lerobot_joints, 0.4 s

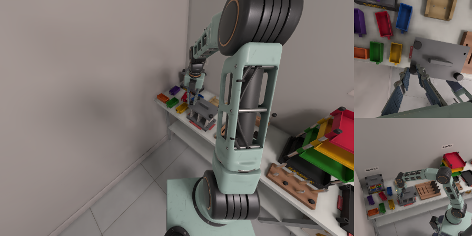R joints 3 29 6 97 -4 55 -154, 539 8 137, 0 -1 -100, -38 -92 0, 23. Torso joints 339. Base. Camera -5 131 647, 63 -3 -78, -6 -100 0
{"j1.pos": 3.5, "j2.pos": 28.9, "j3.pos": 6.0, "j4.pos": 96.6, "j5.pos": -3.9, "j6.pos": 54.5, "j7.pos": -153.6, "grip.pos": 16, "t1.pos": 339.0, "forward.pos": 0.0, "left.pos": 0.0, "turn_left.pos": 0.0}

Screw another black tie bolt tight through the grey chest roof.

{"j1.pos": -1.4, "j2.pos": 28.8, "j3.pos": -0.1, "j4.pos": 96.9, "j5.pos": -0.6, "j6.pos": 53.7, "j7.pos": -126.2, "grip.pos": 0, "t1.pos": 338.7, "forward.pos": 0.2, "left.pos": 0.0, "turn_left.pos": 0.0}
